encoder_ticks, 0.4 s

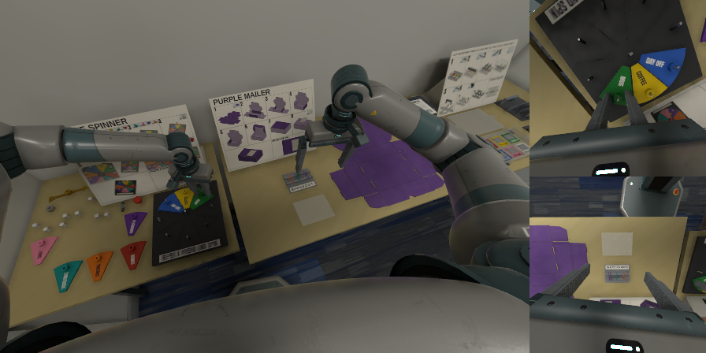R joints 53 46 -49 130 -103 115 -107, 462 -243 1019, 0 0 -100, 0 100 0, 128. L joints 81 33 -113 106 73 -65 62, 536 163 835, 0 0 -100, 27 96 0, 34. Torso joints 804. Base. Camera 126 -12 1517, 55 -9 -83, -17 -99 0
2650,2567,1485,3530,880,3353,827,128,2965,2428,757,3250,2881,1306,2753,34,804,0,0,2048

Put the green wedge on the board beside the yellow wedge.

2650,2567,1485,3531,880,3353,828,128,2999,2461,767,3303,2899,1279,2758,34,804,0,0,2048
